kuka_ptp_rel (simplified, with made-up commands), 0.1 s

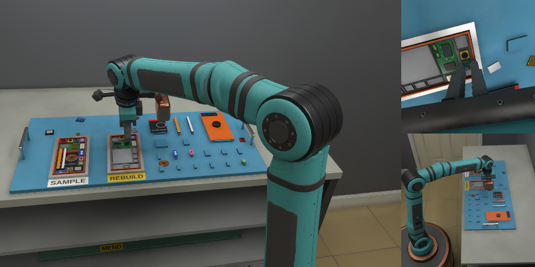R joints -35 5 102 -5 66 123, 612 366 42, 14 1 -99, 99 7 14, 12. Camera -384 334 710, 82 -17 -55, -15 -99 8

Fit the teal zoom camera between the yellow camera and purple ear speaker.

PTP_REL {A1 -0.02, A2 0.00, A3 0.22, A4 -0.01, A5 -0.22, A6 0.04}
GRIP(10.3)
